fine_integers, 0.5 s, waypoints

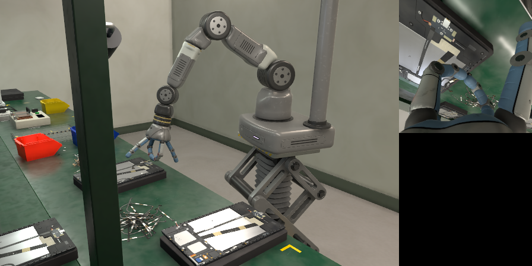R 465 -28 68, 28 6 -96, -21 98 0, 0, tips 0 -7 110, 92 0 112, 0 6 110, -92 0 112. Camera 670 1047 489, -32 -90 -29, -94 33 0
46542,-2787,6755,-3068,28389,485,0,0,-672,11027,9165,0,11232,0,608,11043,-9164,0,11233

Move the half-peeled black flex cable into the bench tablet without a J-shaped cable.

42785,6831,9042,-2955,28521,384,0,0,-620,10982,9153,0,11243,0,540,11055,-9152,0,11244
